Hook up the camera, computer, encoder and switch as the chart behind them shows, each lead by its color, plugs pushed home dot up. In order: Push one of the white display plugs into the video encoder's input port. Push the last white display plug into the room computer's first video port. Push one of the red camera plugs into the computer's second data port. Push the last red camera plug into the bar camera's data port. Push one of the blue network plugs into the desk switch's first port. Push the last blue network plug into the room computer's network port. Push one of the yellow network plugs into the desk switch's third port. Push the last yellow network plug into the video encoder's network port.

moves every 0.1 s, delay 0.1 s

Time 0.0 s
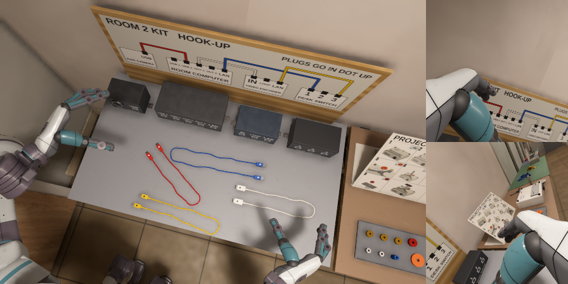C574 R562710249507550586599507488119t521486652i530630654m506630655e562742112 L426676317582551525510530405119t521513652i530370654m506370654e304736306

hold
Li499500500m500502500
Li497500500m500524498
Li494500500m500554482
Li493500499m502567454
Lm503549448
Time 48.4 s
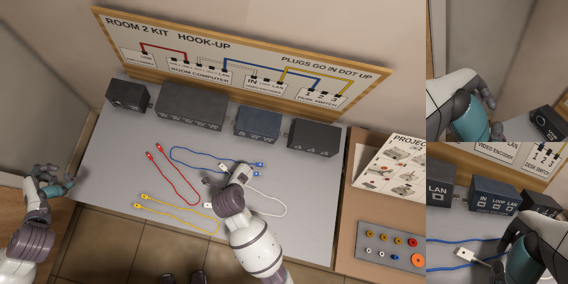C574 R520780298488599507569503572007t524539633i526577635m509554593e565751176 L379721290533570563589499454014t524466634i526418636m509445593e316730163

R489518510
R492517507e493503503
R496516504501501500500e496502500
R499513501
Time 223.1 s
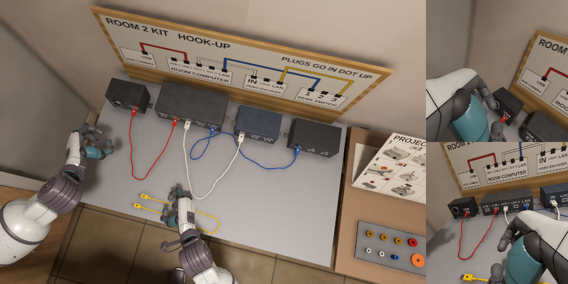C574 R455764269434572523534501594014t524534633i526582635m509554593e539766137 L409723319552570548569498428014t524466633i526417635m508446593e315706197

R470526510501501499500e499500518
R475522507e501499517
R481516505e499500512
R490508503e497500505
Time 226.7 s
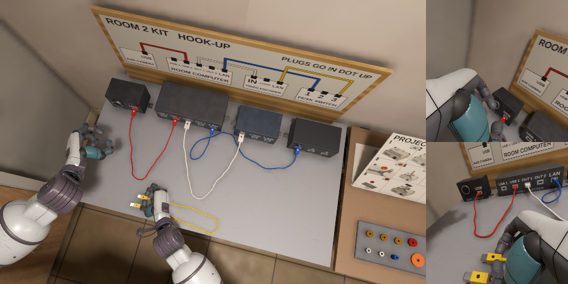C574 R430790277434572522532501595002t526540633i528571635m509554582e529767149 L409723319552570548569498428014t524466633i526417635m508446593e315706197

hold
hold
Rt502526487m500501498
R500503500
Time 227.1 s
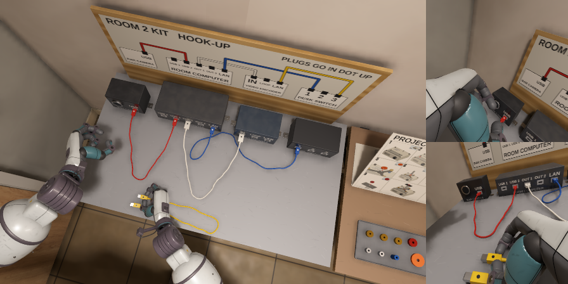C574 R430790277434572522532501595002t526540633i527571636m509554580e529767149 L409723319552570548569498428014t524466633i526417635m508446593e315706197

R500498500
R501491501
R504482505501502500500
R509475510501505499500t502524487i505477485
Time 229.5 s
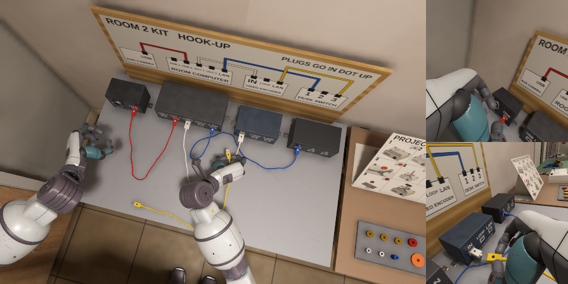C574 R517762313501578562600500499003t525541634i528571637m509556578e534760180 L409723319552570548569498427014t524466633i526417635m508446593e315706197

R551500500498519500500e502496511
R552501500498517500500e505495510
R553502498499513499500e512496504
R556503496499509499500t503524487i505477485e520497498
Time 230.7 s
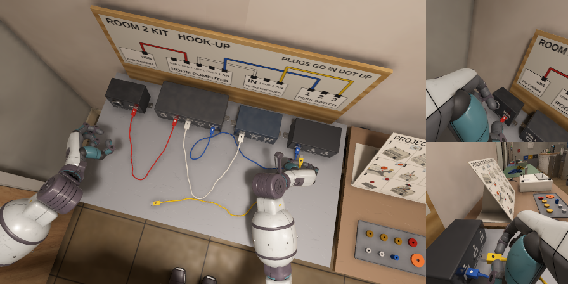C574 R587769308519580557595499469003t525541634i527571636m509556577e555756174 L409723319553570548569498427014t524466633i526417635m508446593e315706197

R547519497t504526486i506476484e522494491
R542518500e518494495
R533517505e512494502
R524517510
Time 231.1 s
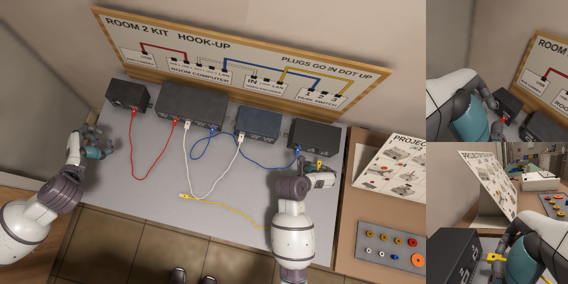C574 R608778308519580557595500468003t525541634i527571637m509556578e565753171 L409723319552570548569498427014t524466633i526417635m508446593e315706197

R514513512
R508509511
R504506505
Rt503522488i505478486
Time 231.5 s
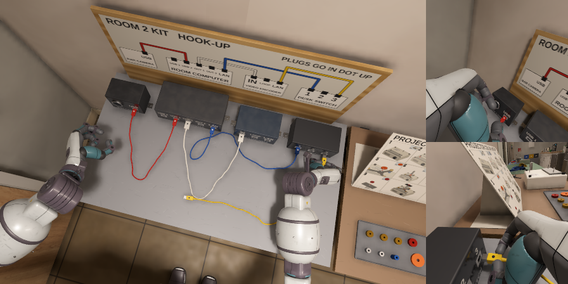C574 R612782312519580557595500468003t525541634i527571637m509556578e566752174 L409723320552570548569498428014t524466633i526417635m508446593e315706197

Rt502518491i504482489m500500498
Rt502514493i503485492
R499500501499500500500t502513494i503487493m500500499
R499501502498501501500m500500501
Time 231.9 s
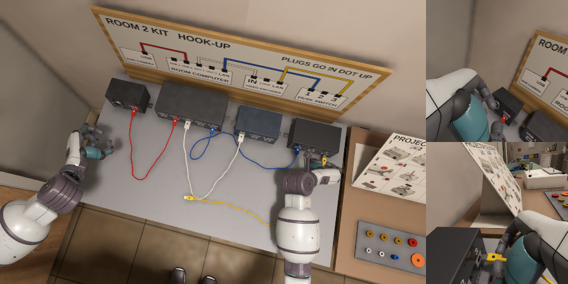C574 R613782312520580557595499468003t525541634i527571637m509556576e566752175 L409723319552570548569498428014t524466633i526417635m508446593e315706197

R499501502496501502500
R500501502
R501500501498501501500
hold
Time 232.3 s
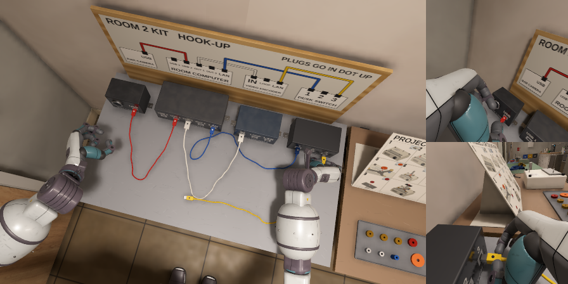C574 R612783313519582554595500468003t525541634i529571637m509556577e565751177 L409723320552570548569498428014t524466633i526417635m508446593e315706197

hold
R500500500
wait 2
R500500500501502501500
R500501501501504503500
R500500502
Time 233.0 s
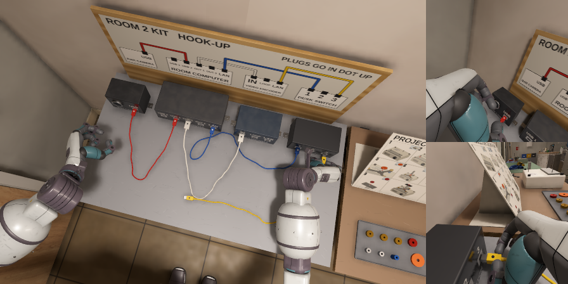C574 R612783313519582553594502465003t525541634i529571637m509556578e564751179 L409723319552570548569498428014t524466633i526417635m508446593e315706197

R500500504
R501500505
R501500505
R501500503501500500500t502514494i501486492m500500501
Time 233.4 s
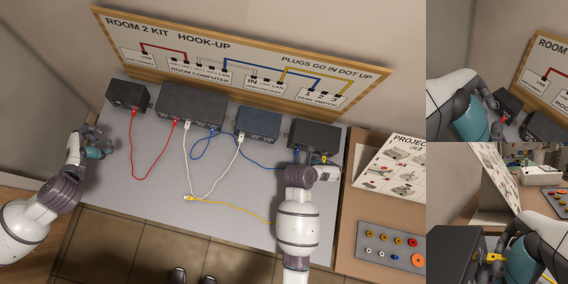C574 R612783314518583553593503463003t525541634i529571637m509556578e563751181 L409723319552570548569498427014t524466633i526417635m508446593e315706197

R500500502t503516492i502484490
Rt503519491i503481489
Rt503521489i504480487
Rt504523487i505478485
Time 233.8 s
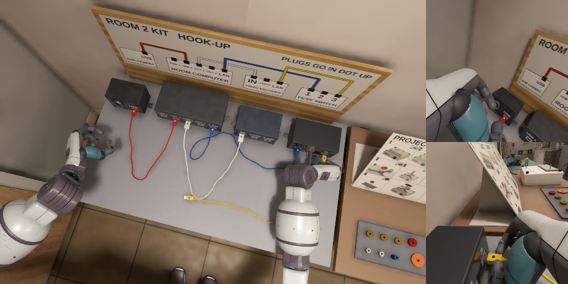C574 R612783314518582554593503463003t525541634i527571636m509556578e563751181 L409723319552570548569498428014t524466633i526417635m508446593e315706197

Rt504526486i505476484
hold
hold
Rt504525486
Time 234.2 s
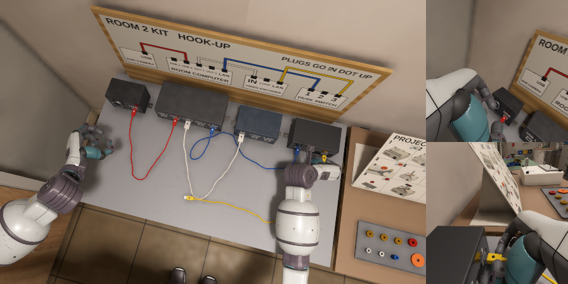C574 R612783315518582554593503463003t525541634i527571637m509556578e563751181 L409723319552570548569498428014t524466633i526417635m508446593e315706197

Rt504523487i505477485
Rt503520490i504480488m500500499
R501500501t503516493i503484491m500500497
R501501503t502513494i503487493m500500498
R502501504500499500500m499500500
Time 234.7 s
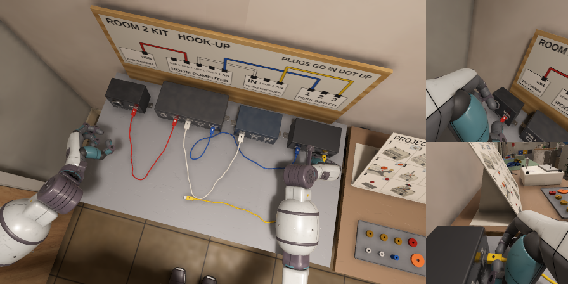C574 R613783315518582554593503463003t525541634i528571637m509556577e563751181 L409723319552570548569498428014t524466633i526417635m508446593e315706197

R502500505t502515493i501484491m500500502
R502500506t503518491i502482489
R502501507t504521490i504480488
R502501507t505523488i505478486
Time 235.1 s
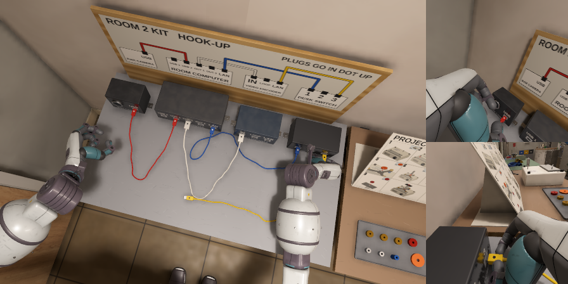C574 R613783316518582554593503464003t523541633i527571637m509556578e563750182 L409723319552570548569498427014t524466633i526417635m508446593e315706197

R502501508t506525487i506476484
R502501509t506525486
R503502510e504495508
Re504496506
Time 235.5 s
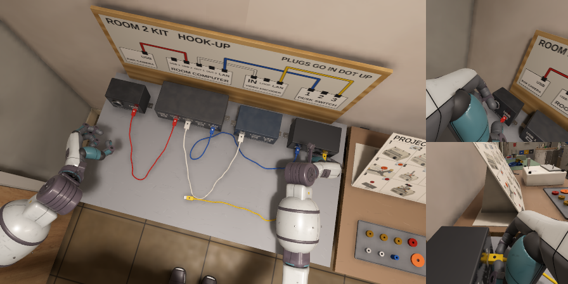C574 R613783317518582554593503464003t523541633i527571637m509556578e563750183 L409723319552570548569498428014t524466633i526417635m508446593e315706197

R502501506t505525487
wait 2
R502501503
R501501501
R501501500
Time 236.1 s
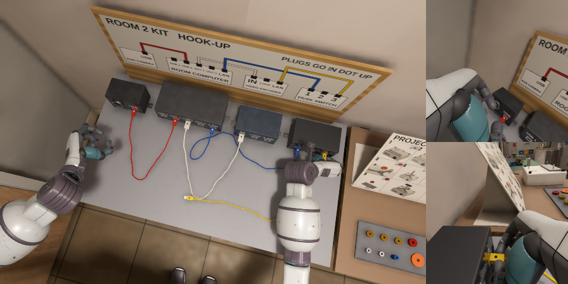C574 R613783318518582554593503464002t522541633i527571637m509556578e564749183 L409723319552570548569498428014t524466633i526417635m508446593e315706197

R500501499
R500501498
Rt504523487i505477484
R500500499t504524487i505476484
Rt504525486i505475483
Rt503519491i504481488
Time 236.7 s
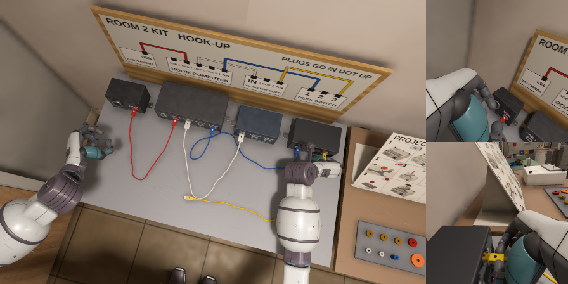C574 R613783317518582554593503464002t523541633i527571637m509556578e564750183 L409723319552570548569498428014t524466633i526417635m508446593e315706197

Rt501507497i501493496
Rt500499500i499500500
Ri500501500
Rt500499500i500501500
Ri500501500
Rt500497499i500503499
Rt500495500i499507499m500499504
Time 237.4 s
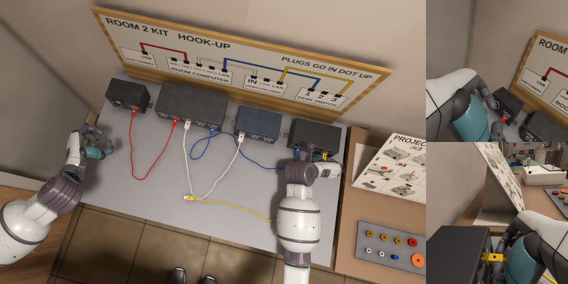C574 R613783317518582554593503464006t523538633i527574637m509556578e564750183 L409723319552570548569498428014t524466633i526417635m508446593e315706197

Ri499507499m500499507
Rt501498500i500504499m499500507
R500499500t501501500i500500499m499500507
R499494498t501503500m499500507
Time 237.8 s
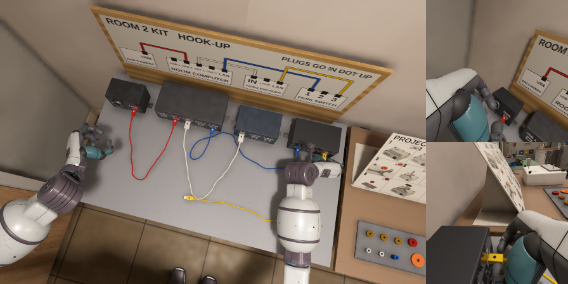C574 R613783317518582554593503464013t524535633i526580635m508556586e564750183 L409723319552570548569498428014t524466633i526417635m508446593e315706197

R497487495500499500500t500499500i499503500m500499506
R491482491500496500500m500499504
R483481487500493500500t500498500
R472484485501489500500m500500501
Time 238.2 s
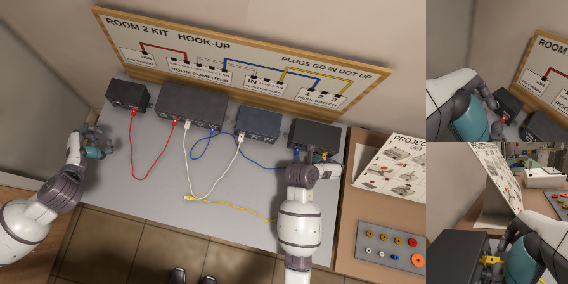C574 R609776314515582555595503469014t524534633i526582635m508554592e565751178 L409723320552570548569498427014t524466633i526417635m508446593e315706197

R463487485501485500500e507508467
R458490484501483500500e509506465
R456491484502481501500e508505465
R456492485502481501500e508504466
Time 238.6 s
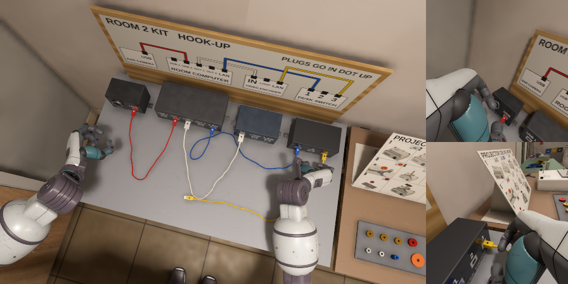C574 R595771308504581558599503489014t524534633i526583636m508555593e567754168 L409723319553570548569498427014t524466633i526417635m508446593e315706197

R455492484502481501500e509502468
R455492484502481501500e510500470
R455491485502480501500e511498472
R456492485501480501500e512497475
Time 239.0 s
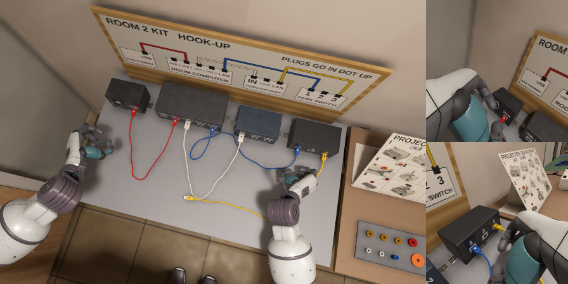C574 R573767300486579560598503519014t524534633i526583636m508555593e572754152 L409723319553570548569498427014t524466633i526417635m508446593e315706197

R456492485502481501500e513496478
R456493485502481502500e514494479
R456494485502481502500e514493482
R456498485502481502500e513492483
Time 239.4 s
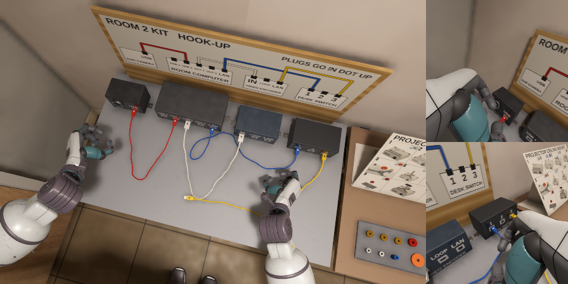C574 R554763294469577556589503545014t524534633i526583636m508555593e577753143 L409723319553570548569498427014t524466633i526417635m508446593e315706197

R455504485501480502500
R455506486501480502500
R456508486501481502500
R456509486502481502500e513492492
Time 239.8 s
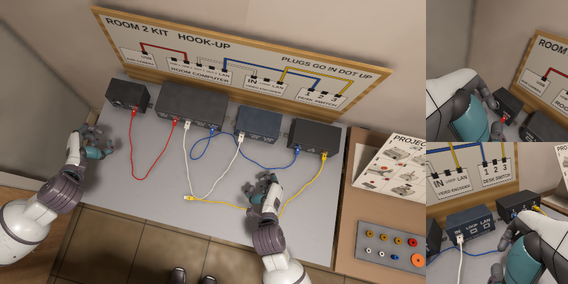C574 R535765287454576547574503567014t524534633i526583636m508555593e581750138 L409723319552570548569498428014t524466633i526417635m508446593e315706197

R455509485502481502500e515490495
R456509485501481502500
R456508486501480502500
R456509486501480503500
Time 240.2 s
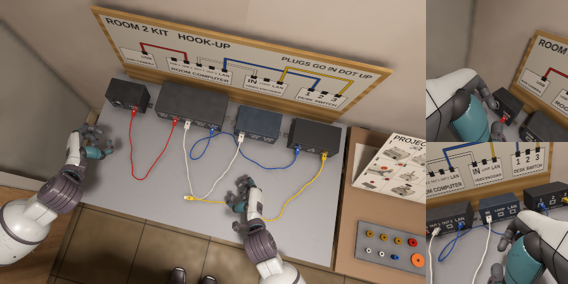C574 R518768281443574536556502583014t524534633i526583636m508555593e585748137 L409723319552570548569498428014t524466633i526417635m508446593e315706197

R455509487501481503500
R456509487501482502500
R458509487501482502500
R466507489500485502500
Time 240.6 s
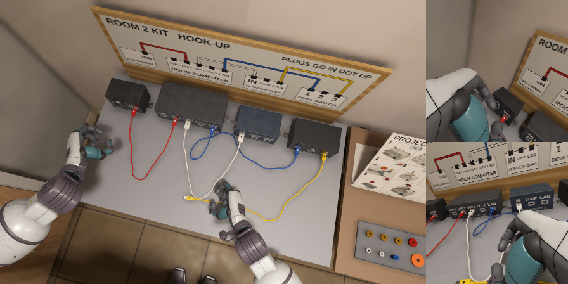C574 R496772274433572519529501596014t524534633i526583636m508555593e589745141 L409723319552570548569498428014t524466633i526417635m508446593e315706197

R475505493500489502500e509493515
R486503496500493501500e507494510
R496502499500497501500e504497505
hold
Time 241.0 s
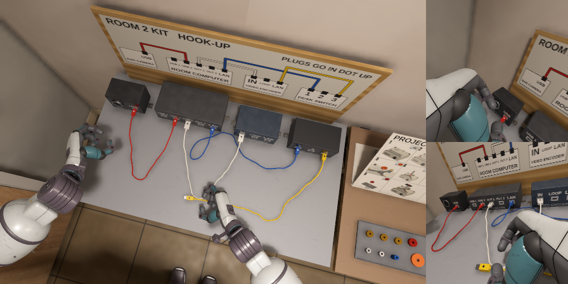C574 R489773272431571512518501598014t524534633i526583636m508555593e591743145 L409723320552570548569498428014t524466633i526417635m508446593e315706197

hold
R494502503i500499500
R488507505500501500500t500501500
R481512506501501499500
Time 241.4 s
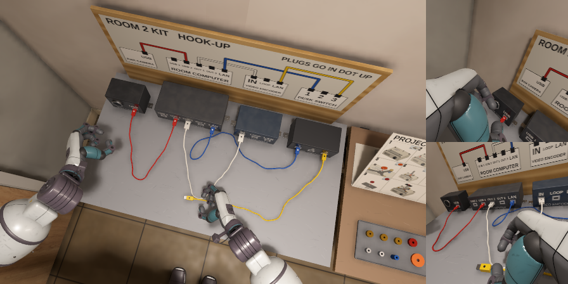C574 R487774272430571512518502598014t524534633i526582636m508555593e590744146 L409723319552570548569498428014t524466633i526417635m508446593e315706197

R477514507501501499500
R474516508501501499500
R475516509501502499500
R478515508
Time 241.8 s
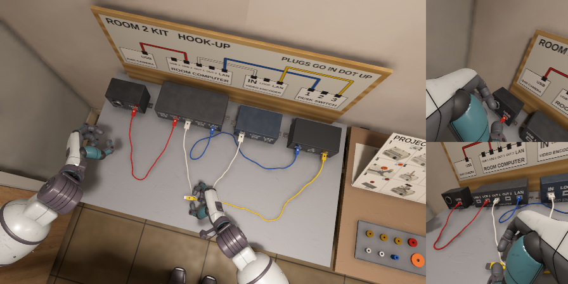C574 R476781276431571514520500598013t524535633i526582636m508555593e577752148 L409723319552570548569498428014t524466633i526417635m508446593e315706197

R483514506
R489514504e488505502
R494513501e493503500
R498510500e496502499
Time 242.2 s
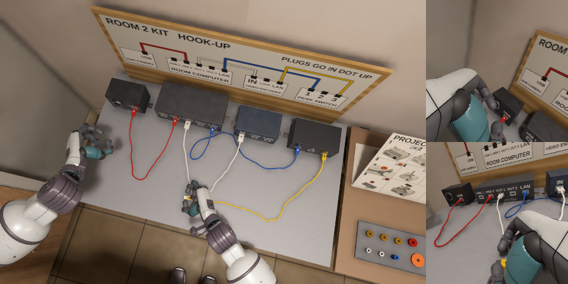C574 R471787278432572514521500598013t524535633i526582636m508555593e571755149 L409723320552570548569498428014t524466633i526417635m508446593e315706197

R499508500e498502498
R501506500e499501499
R502507499e501500498
R506507499m500500502e504499497
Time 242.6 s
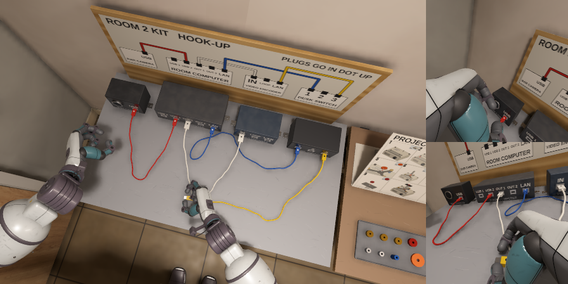C574 R471788278432572515521499598013t524535633i526582636m508554591e570755149 L409723319552570548569498428014t524466633i526417635m508446593e315706197

R509507498m500500503e507497496
R511507498m500500504e509496495
R510503499e508496496
R509503499e507497497
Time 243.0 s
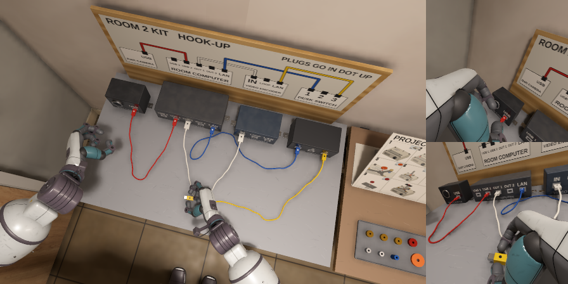C574 R475789277432572515521500598012t524535633i526582635m508554593e574754148 L409723319552570548569498428014t524466633i526417635m508446593e315706197

R506503499i500499500e505497497
R504503499e503498498
Re502499499
hold
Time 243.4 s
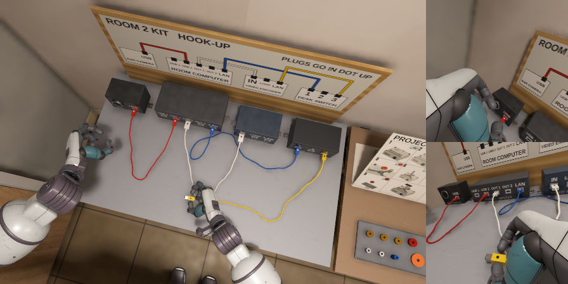C574 R476790277432572515521499598012t524535633i526581636m508554594e575753148 L409723319552570548569498428014t524466633i526417635m508446593e315706197

hold
R502501499i500499499
R503499498
R505499497m500501500
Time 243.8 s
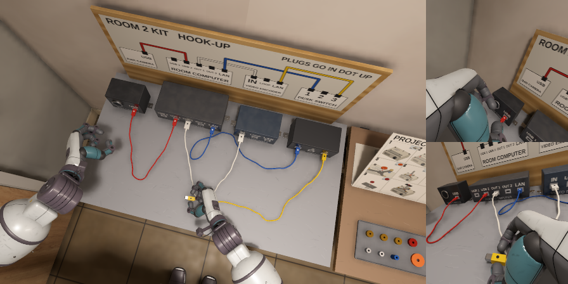C574 R477789277432572515521500598012t524535633i526581635m508554594e575753147 L409723319552570548569498428014t524466633i526417635m508446593e315706197

R506500497
R504502498m500500499
R502503499
Ri500500501
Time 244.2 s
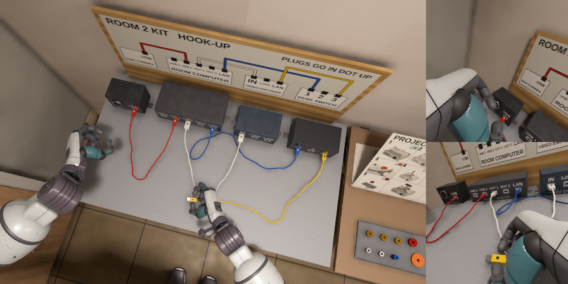C574 R479789276432572515521500598012t524535633i526581635m509555593e577752146 L409723319552570548569498427014t524466633i526417635m508446593e315706197

R500503499
Rt500501500i500499501
Rt500505500i500496500
Ri500495500
Ri499500500
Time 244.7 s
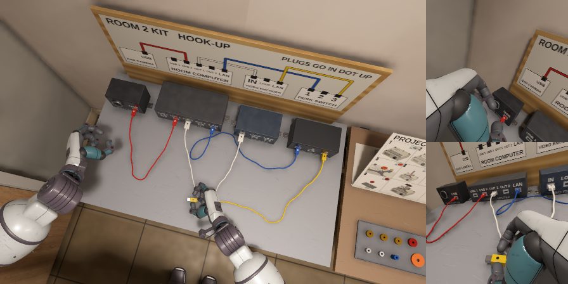C574 R479789276432572515521499598009t524538633i526580635m508554593e577752146 L409723319552570548569498428014t524466633i526417635m508446593e315706197

Rt500500499i500498499
Rt501507496i502491496m500500497
Rt502515492i503482492m500499496
Rt503521489i504478488
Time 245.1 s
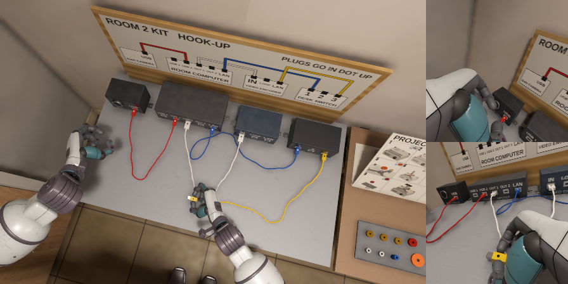C574 R479790276432572515521499598003t525542632i527575633m508555591e577752146 L409723319552570548569498428014t524466633i526417635m508446593e315706197

Rt502520490i503480490m500500496
Rt502521490m500500496
Ri502480489m500500496
Rt503522489i500479488m500500496
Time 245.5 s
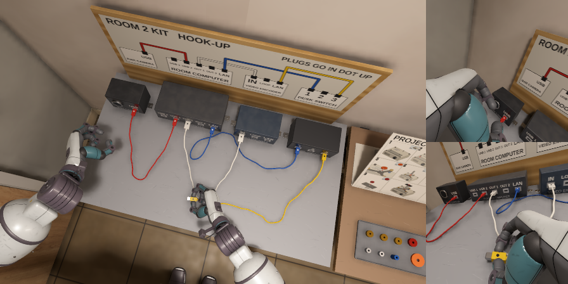C574 R479790276432572515521500598000t524543632i531573634m508554587e577753146 L409723319552570548569498428014t524466633i526417635m508446593e315706197

Rm500500496
hold
Rt504523488i503477486m500500496
hold
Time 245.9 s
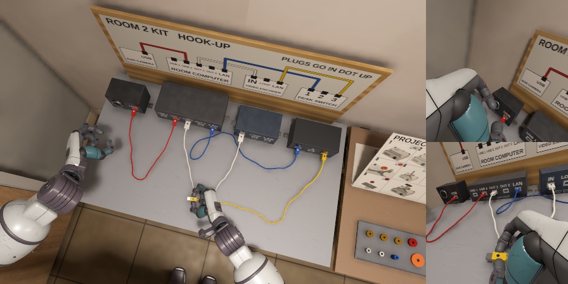C574 R479790276432572515521500598000t523543632i529574635m509554582e577753146 L409723319552570548569498428014t524466633i526417635m508446593e315706197

hold
Rm500501498
hold
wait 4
R500496500
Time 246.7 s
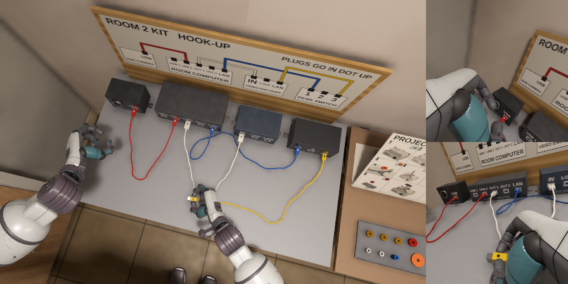C574 R479790276432572515521500598001t523543632i527574636m509555578e577753146 L409723319552570548569498428014t524466633i526417635m508446593e315706197

R501489501500501500500
R502480504500503500500
R503475508500506500500e493503501
R506475514500510499500e483509501
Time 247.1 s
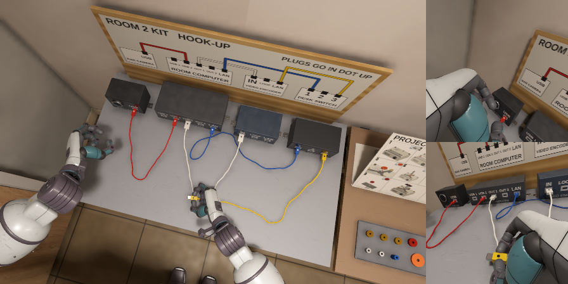C574 R480782278433572518525500597001t522543632i527574636m509555578e575753146 L409723319552570548569498427014t524466633i526417635m508446593e315706197

R509476519500515498500e472514500
R510478523500518498500
R512477525500519498500
R514481524500519499500
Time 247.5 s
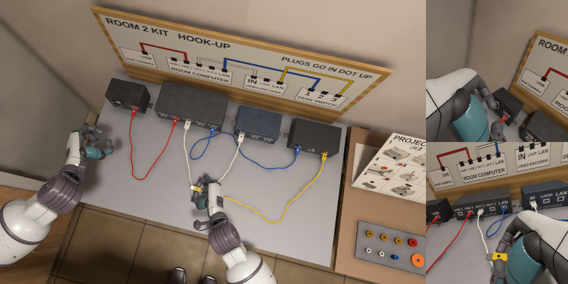C574 R483774286439573530544500590001t522543632i527574636m509555578e566758147 L409723319552570548569498427014t524466633i526417635m508446593e315706197

R517484522500520499500
R522489519500520498500e465511506
R527493517500520498500e470508506
R530496516500520498500e473506506
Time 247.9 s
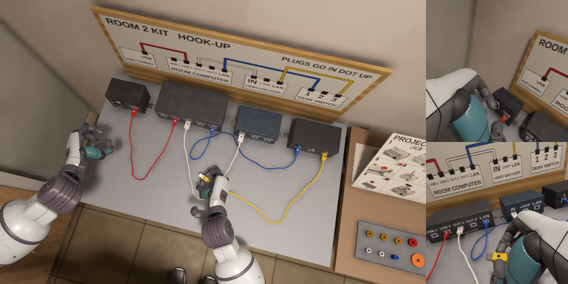C574 R494768296452574547569500572001t522543632i527574636m509555578e548764150 L409723319552570548569498428014t524466633i526417635m508446593e315706197

R531497515499520498500e484502512
R532499515499520498500e495499517
R532499515499520499500e494499518
R531499515499520499500e499497522
